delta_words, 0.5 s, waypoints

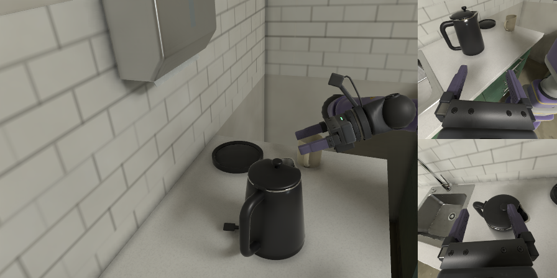R 165 353 579, -93 35 9, 15 15 98, 68. L 367 445 321, -41 22 88, 90 23 36, 68. Camera 649, -4 50 87, 100 8 0

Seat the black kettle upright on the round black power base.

R left 40 down 64 near 135 tipaway 18 cw 2 tipright 10 L near 1 tipaway 0
